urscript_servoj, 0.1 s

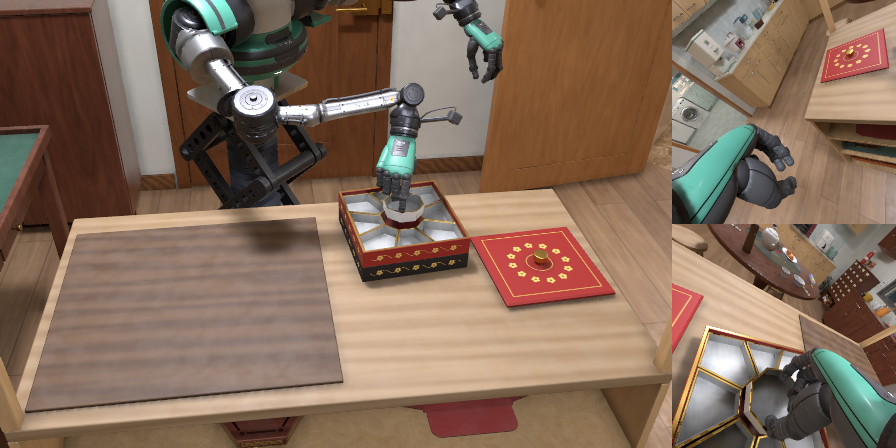R joints 75 21 -72 76 34 -111 110, 587 -157 115, 1 -1 -100, 39 -92 1, 27, tips 16 14 125, 21 78 127, 5 34 99, -10 40 66, -21 39 59. L joints 60 73 -45 115 63 -75 38, 508 310 220, 0 1 -100, -100 0 0, 13, tips 15 -33 124, 24 -60 125, 7 -61 125, -10 -40 66, -22 -39 60. Torso joints 278. Base. Camera 1262 -1233 965, -51 63 -59, 78 62 0
servoj([1.3125, 0.3748, -1.2645, 1.3338, 0.5975, -1.9343, 1.9263]) # right
rq_move(183) # right
set_thumb([0.016, 0.014, 0.125]) # right
set_index([0.021, 0.078, 0.127]) # right
set_middle([0.005, 0.034, 0.099]) # right
set_ring([-0.010, 0.040, 0.066]) # right
set_little([-0.021, 0.039, 0.059]) # right
servoj([1.0516, 1.2813, -0.7847, 2.0148, 1.1053, -1.3018, 0.6580]) # left
rq_move(221) # left
set_thumb([0.015, -0.033, 0.124]) # left
set_index([0.024, -0.060, 0.125]) # left
set_middle([0.007, -0.061, 0.125]) # left
set_ring([-0.010, -0.040, 0.066]) # left
set_little([-0.022, -0.039, 0.060]) # left
set_torso([0.278])
set_base([0.000, 0.000, 0.0000])

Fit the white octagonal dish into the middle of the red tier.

servoj([1.3070, 0.3837, -1.2615, 1.3448, 0.5991, -1.9277, 1.9264]) # right
rq_move(95) # right
set_thumb([0.014, -0.009, 0.122]) # right
set_index([0.022, 0.099, 0.125]) # right
set_middle([0.005, 0.034, 0.100]) # right
rq_move(222) # left
set_middle([0.006, -0.061, 0.125]) # left
set_little([-0.021, -0.039, 0.060]) # left
set_base([0.000, 0.000, 0.0001])
